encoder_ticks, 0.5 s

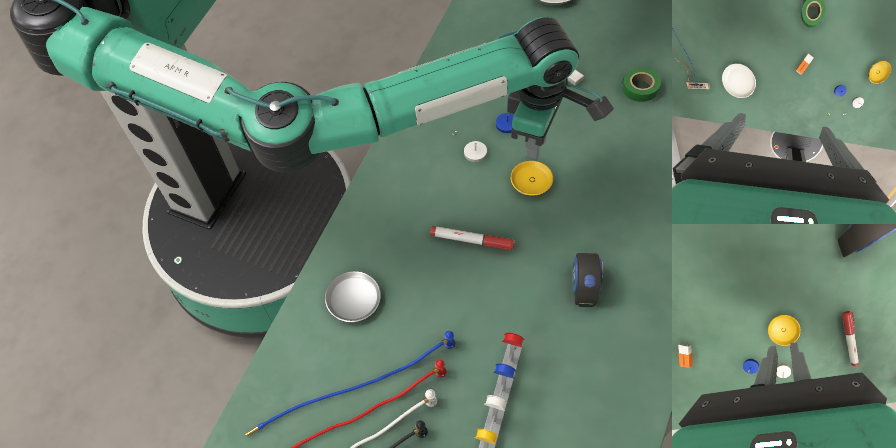R joints 84 6 -83 49 -99 91 -137, 760 -34 107, 1 0 -100, 0 -100 0, 20. L joints 82 39 -59 88 82 -116 46, 644 259 263, 0 0 -100, 0 -100 0, 110. Torso joints 640. Camera 948 -780 1149, -34 40 -85, 88 44 -15
3006,2116,1109,2610,917,3083,490,20,2985,2487,1375,3051,2985,733,2575,110,640

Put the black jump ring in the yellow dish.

done
